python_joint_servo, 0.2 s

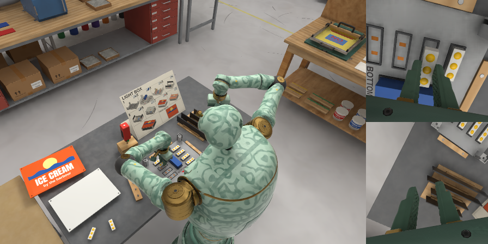R joints 121 76 -104 135 -115 116 -115, 317 -307 314, -1 0 -100, 70 71 0, 25. L joints 78 8 -106 85 99 -84 16, 410 -7 49, 0 0 -100, 100 0 0, 17. Torso joints 395. Base. Camera -229 554 1305, 46 -51 -73, -70 -71 5
right.servo_j([2.117, 1.323, -1.814, 2.352, -2.009, 2.017, -2.007])
right.gripper.move(0.025)
left.servo_j([1.366, 0.139, -1.857, 1.489, 1.726, -1.459, 0.282])
left.gripper.move(0.017)
torso.move(0.395)
base.move(0.000, 0.000, 0.000)

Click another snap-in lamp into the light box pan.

left.servo_j([1.334, 0.129, -1.867, 1.458, 1.687, -1.439, 0.269])
left.gripper.move(0.000)
